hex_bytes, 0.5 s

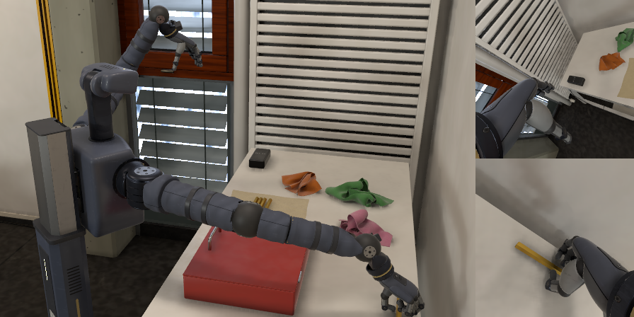R 437 942 1218, 0 100 0, 96 0 -29, 14, tips 17 27 106, 17 68 108, 7 43 74, -10 41 66, -21 39 59. L -192 476 2115, 0 100 0, -79 0 -61, 96, tips 15 12 123, 21 -106 124, 4 -106 125, -13 -107 122, -28 -104 102. Base. Camera 1747, 0 38 93, 100 0 0

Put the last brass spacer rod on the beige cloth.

8077FF880800800800DBB800800800800800800800800800800800800800800800800800800800800800000800800800800800800800800800800800800800800800800800800
